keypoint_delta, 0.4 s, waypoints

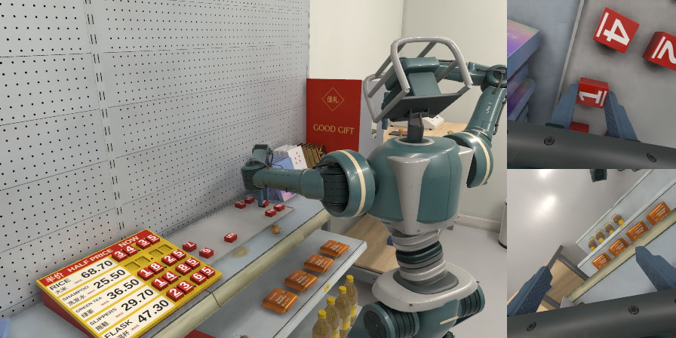R 522 299 1431, 0 100 0, -93 0 -38, 110. L 18 613 1499, 0 100 1, -51 1 -86, 35. Base. Camera 1561, -1 30 95, 100 4 0

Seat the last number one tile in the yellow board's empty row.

L466457450509502512492500498 B500500500
